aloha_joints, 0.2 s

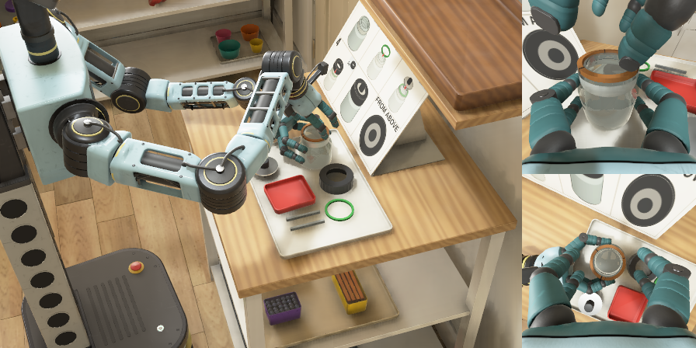R joints 80 47 -70 97 -109 81 -59, 588 -187 133, 42 13 -90, 30 -95 0, 76, tips 19 -47 131, 19 46 131, -19 46 131, -19 -46 131. L joints 35 -8 -32 63 -106 39 -153, 587 -179 48, 37 -90 -20, -92 -38 0, 66, tips 19 40 131, 19 -42 131, -19 -45 131, -19 43 131. Torso joints 565. Camera -4 -1359 1222, 26 67 -69, 92 -40 -5
[0.604, -0.147, -0.560, 1.105, -1.858, 0.687, -2.677, 0.59, 0.019, 0.040, 0.131, 0.019, -0.042, 0.131, -0.019, -0.045, 0.131, -0.019, 0.043, 0.131, 1.389, 0.818, -1.219, 1.694, -1.901, 1.407, -1.037, 0.68, 0.019, -0.047, 0.131, 0.019, 0.046, 0.131, -0.019, 0.046, 0.131, -0.019, -0.046, 0.131, 0.565]

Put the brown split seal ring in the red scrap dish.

[0.603, -0.149, -0.559, 1.100, -1.853, 0.687, -2.684, 0.46, 0.018, 0.006, 0.124, 0.023, 0.009, 0.112, -0.015, 0.011, 0.111, -0.015, -0.009, 0.112, 1.364, 0.775, -1.241, 1.633, -1.939, 1.358, -1.055, 0.63, 0.019, -0.043, 0.131, 0.019, 0.041, 0.131, -0.019, 0.041, 0.131, -0.019, -0.040, 0.131, 0.565]
